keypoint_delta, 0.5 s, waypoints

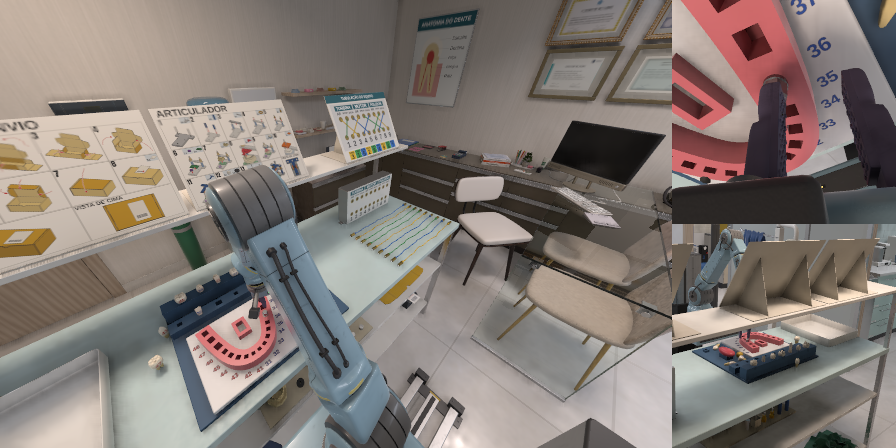R -223 605 453, 2 100 3, 95 -3 31, 31. Base. Camera 696, 0 56 83, 100 0 0

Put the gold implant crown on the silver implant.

R513508520529503471491497539
